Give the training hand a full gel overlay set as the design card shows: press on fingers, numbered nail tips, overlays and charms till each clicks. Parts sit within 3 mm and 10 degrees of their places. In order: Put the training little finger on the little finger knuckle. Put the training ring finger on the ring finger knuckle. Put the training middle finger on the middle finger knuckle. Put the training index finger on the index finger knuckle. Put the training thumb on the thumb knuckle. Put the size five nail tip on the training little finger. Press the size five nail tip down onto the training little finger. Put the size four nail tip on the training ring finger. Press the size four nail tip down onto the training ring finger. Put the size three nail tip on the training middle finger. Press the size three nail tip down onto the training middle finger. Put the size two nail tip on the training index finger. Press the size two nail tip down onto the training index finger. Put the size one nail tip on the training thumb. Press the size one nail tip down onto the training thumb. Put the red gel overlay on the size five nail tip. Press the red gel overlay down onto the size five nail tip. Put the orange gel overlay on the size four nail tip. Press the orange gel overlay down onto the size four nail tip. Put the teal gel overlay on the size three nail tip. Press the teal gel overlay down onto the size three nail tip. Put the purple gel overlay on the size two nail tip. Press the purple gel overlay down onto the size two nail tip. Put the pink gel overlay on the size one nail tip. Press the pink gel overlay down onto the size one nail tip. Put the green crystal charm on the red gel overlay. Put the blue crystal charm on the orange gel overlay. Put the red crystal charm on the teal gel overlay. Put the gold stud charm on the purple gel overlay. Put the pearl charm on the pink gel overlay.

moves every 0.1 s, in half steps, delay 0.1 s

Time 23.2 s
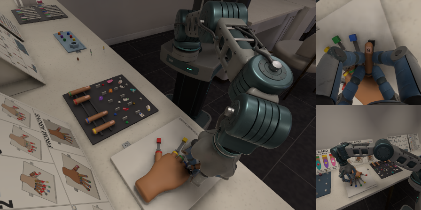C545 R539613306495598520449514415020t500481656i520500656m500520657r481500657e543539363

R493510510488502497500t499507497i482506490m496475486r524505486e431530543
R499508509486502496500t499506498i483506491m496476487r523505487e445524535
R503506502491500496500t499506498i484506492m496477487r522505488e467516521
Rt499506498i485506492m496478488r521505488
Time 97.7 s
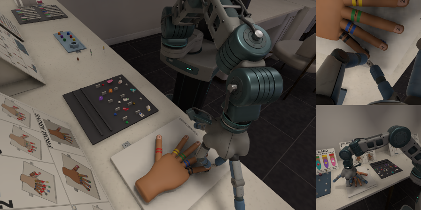C545 R550612309501600497597500523014t500485657i624500638m500518657r376500638e535523379

R502508501m500498500
R496512502
R500516500
R502516501
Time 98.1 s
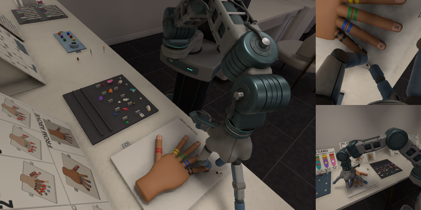C545 R550614309500600500597500523012t500485657i624500638m500516658r376500638e537525376

R502518501t500499501
hold
Rt500497502
Rt500496503
hold
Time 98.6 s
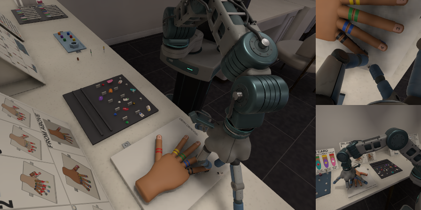C545 R550614309499600499597501523010t500487656i624500638m500516658r376500638e537525376

Rt500495503
R504520501t500495503
R504524501t500494504
hold
Rt500493504
R504526501
Rt500492504
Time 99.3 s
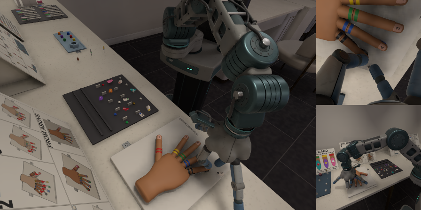C545 R550614309499600499597501523010t500487656i624500638m500516658r376500638e537525376

Rt500491504
R504518501
R504506501t500491505
R503494499t500491505
R500484500
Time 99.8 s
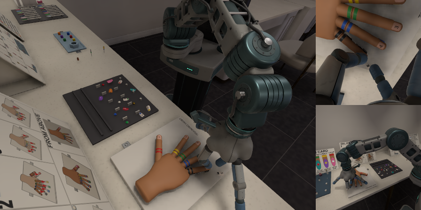C545 R551614309499600500597501523014t500483658i624500638m500516658r376500638e538525376

R497474501t500495502
R499464502t500502498
R496466495t500506497
R486474486t500506497
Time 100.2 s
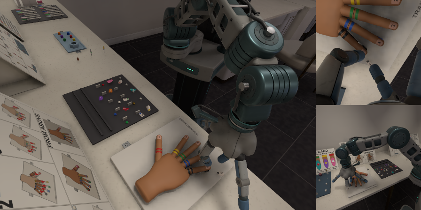C545 R550608309500600500597500523018t500479660i624500638m500516658r376500638e537523377

R483484486t500504498
hold
R498498499
hold
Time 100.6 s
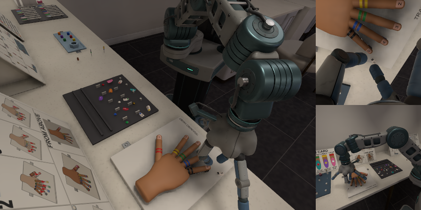C545 R548605307500600500597500523013t500484658i624500638m500516658r376500638e536524376

hold
R511502498504510501500
R525506495509522501500
R540518491512530501500
R542532492513534502500
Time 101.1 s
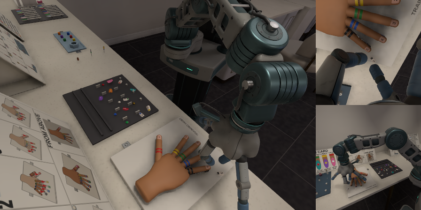C545 R550605307500600503599500516013t500484658i624500638m500516658r376500638e538525374

R531544494511526502500
R518550495507514500500
R506542499501506498500
R500532500
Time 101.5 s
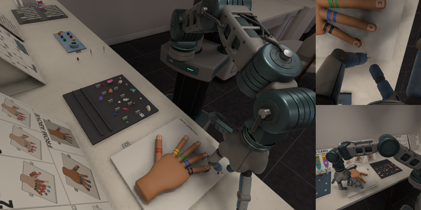C545 R557614305500599511600500498013t500484658i624500638m500516658r376500638e544533368

R502518501
R500510500500500500500
R500506500
hold
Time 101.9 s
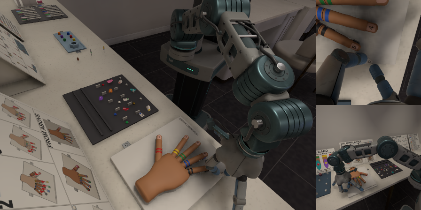C545 R557619305500599510600500497013t500484658i624500638m500516658r376500638e544535367

hold
hold
R500502500
hold
R500502500
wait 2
Rt500505500m500495500
R500500500
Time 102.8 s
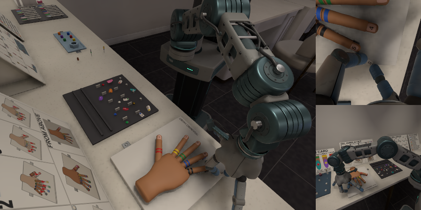C545 R557619305500599510600500497013t500484657i624500638m500516658r376500638e544535367

Rt500505500m500495500
Rt500505500m500500499
Rt500502499m500497498
R500498500t500502498i498500502m500495497r502500502
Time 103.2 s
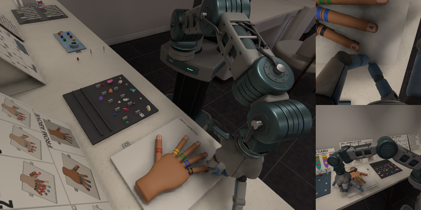C545 R557619305500599510600500497005t500489658i624500638m500513658r376500638e544535367

R500480500500502500500i497500503r503500503
R497460501500508500500i496500503r504500503
R496450502500528500500i497500503m500497499r505500504
R493454503500550500500i497500502r505500504
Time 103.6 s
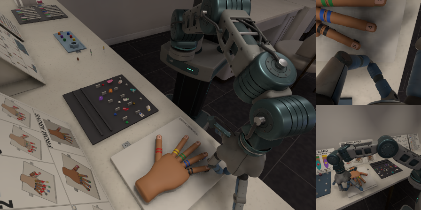C545 R557615305501599510600500494001t500490657i621500641m500510656r379500640e543533367

R491462503500570500500i495500504r503500502
R488470504500582500500i497500503r502500502
R488478504501586498500i496500503r502500502
R489482505501588498500
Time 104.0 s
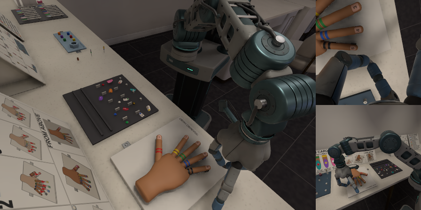C545 R555607306505600508587500450001t500490657i617500644m500510657r383500644e542527370

R489486505501588498500i499500500r502500502
R488490507500588500500i499500500
R489492505500588500500
R489494505500588500500
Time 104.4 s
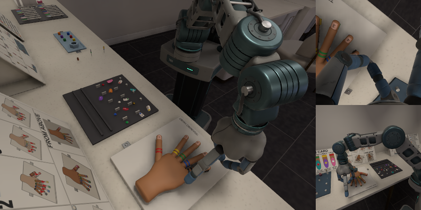C545 R553604307509599504540500408001t500490657i614500646m500510657r385500646e540521373

R489496505500588500500
R489500505500588500500r499500499
R488502504500588500500
R489502505500586500500
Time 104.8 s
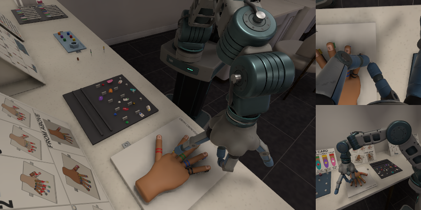C545 R551603307510599497477500403001t500490657i614500646m500510657r385500646e541517378

R491504503500584500500r501500501
R492508504500580500500
R492510504500572500500
R492512504500564500500r498500499
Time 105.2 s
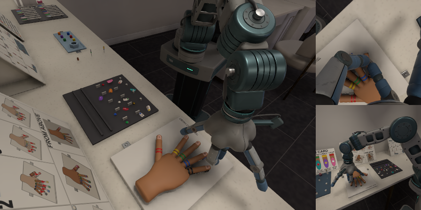C545 R549604308507599492425500434001t500490657i614500646m500510657r385500646e543514380

R493516503500556500500r497500497
R494520501500548500500
R497528501500532500500
R499532502499516502500
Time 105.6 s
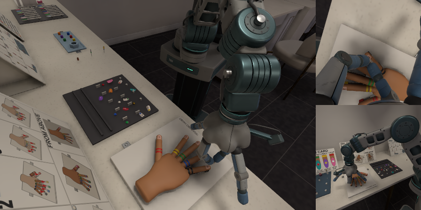C545 R548608309504599490404501471001t500490657i614500646m500510657r383500644e545513381

R499530502499506502500
R499520502
R500510500
Rr499500499
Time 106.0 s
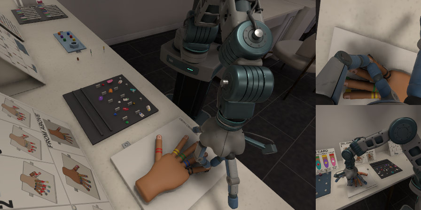C545 R547613309502599490402500478001t500490657i614500646m500510657r382500644e546515379

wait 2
Ri501500500m500498499r499500499
Rt500499500i504500497m500501500r497500497
Rt500496501i507500495m500505501r495500496
Rt500495501i509500493m500506501r495500495
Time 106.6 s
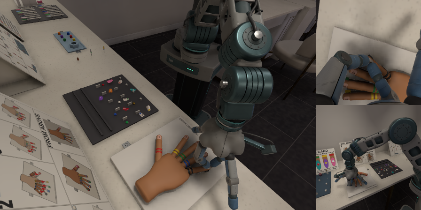C545 R547614309502599490402500478002t500489657i616500645m500510656r380500642e546515379

Ri507500494m500506501
Rt500498500m500506502
R499498502
R499494502m500505502
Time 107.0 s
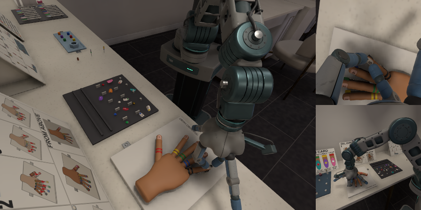C545 R547614309502599490402500478011t500484658i624500638m500514657r376500638e546515379

R506492499507500500500m500504501
R517494499517500504500m500501500
R522500500518500505500m500498499
R514504500511500502500
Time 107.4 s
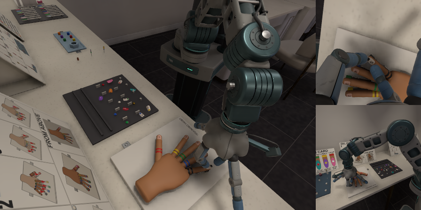C545 R549613309501600497402500478015t500484658i624500638m500518658r376500638e547516377

R502508501
R497512501
R500516500
R502520501
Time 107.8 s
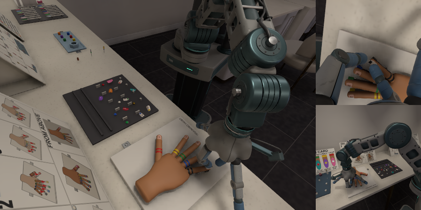C545 R550614309500600499402500479011t500484658i624500638m500515656r376500638e549519375

R503522499m500502502
hold
Rm500504504
Rm500506505
R509518501m500507505
R509514501m500508505
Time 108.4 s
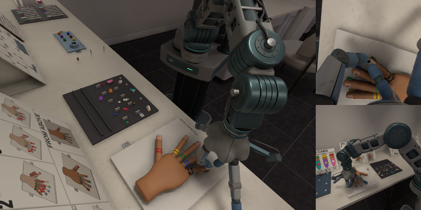C545 R549614309499600499402499479008t500484658i624500638m500512655r376500638e548519375

R504492505504496498500m500508505
R492468512504492498500m500508505
R461460529501484498500m500506504
R432464551498474499500m500499499
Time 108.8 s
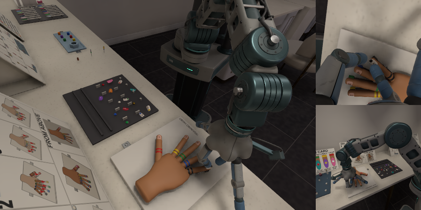C545 R550612310500600500403500476015t500484658i624500638m500518659r376500638e548518376

R411478565498466499500m500496498
R400486575500462500500m500496497
R393490580503460499500
R395494581503458499500m500499499
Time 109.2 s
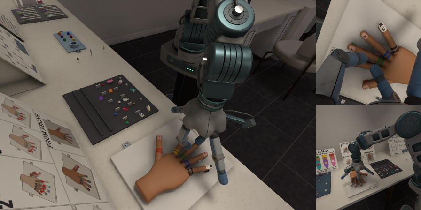C545 R533606322500600499411499455014t500484658i624500638m500517659r376500638e539509388

R396500580502458501500
R396504580502458501500
R402506574502462501500
R411510568502466501500
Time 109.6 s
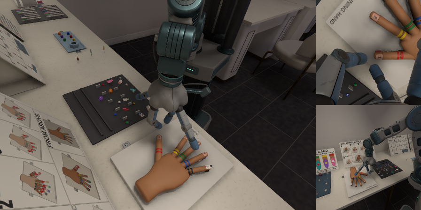C545 R511606340500600499429500430013t500484658i624500638m500516658r376500638e527503400

R426514557502470501500
R441516545502476501500
R460518531502484501500
R475518519500492500500
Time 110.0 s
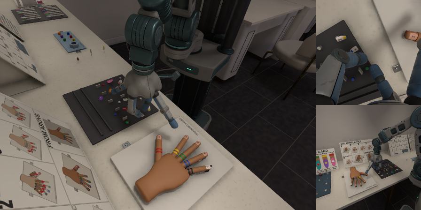C545 R495609352500600500446500416013t500484658i624500638m500516658r376500638e518502406

R487512508500496500500
hold
hold
hold
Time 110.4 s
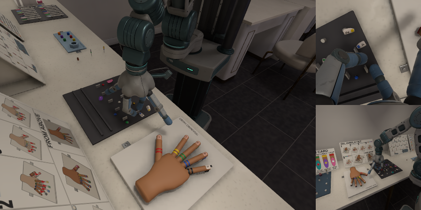C545 R491611354500600500450500414013t500484658i624500638m500516658r376500638e516502407

hold
R500514500
R500530500
R500536500
